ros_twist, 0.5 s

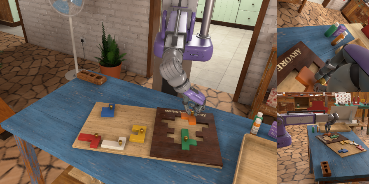R 623 88 91, 0 0 -100, -10 99 0, 6, tips 15 35 122, 24 53 121, 6 58 123, -8 29 64, -17 31 56. Camera 1398 -34 661, -83 -11 -54, -15 99 3

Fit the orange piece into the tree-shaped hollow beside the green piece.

twist: {linear: {x: 0.129, y: -0.090, z: -0.009}, angular: {x: 0.03, y: -0.06, z: -0.04}}
gripper: {position: 0.000}
thumb: {thumb_x: 0.000, thumb_y: 0.000, thumb_z: 0.000}
index: {index_x: 0.000, index_y: 0.000, index_z: 0.000}
middle: {middle_x: 0.000, middle_y: 0.000, middle_z: 0.000}
ring: {ring_x: 0.000, ring_y: 0.000, ring_z: 0.000}
little: {little_x: 0.000, little_y: 0.000, little_z: 0.000}
